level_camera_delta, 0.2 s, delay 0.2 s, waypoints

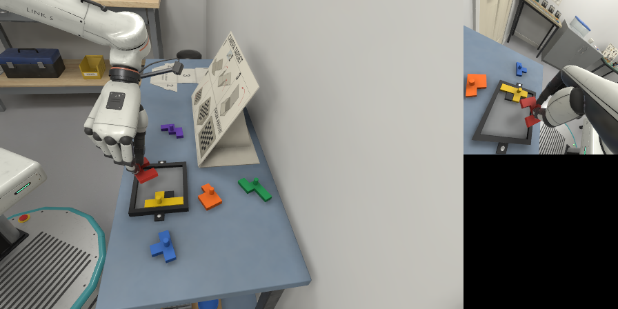R -203 456 452, 2 100 -1, -10 -1 -99, 0, tips 21 54 176, 23 82 177, 9 64 89, -15 61 79, -31 60 72. Base. Camera 1352, 5 67 74, 100 -7 0

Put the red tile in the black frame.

R495514528501545502501t504517494i502484494m500500500r500501500l501500500 B500500500
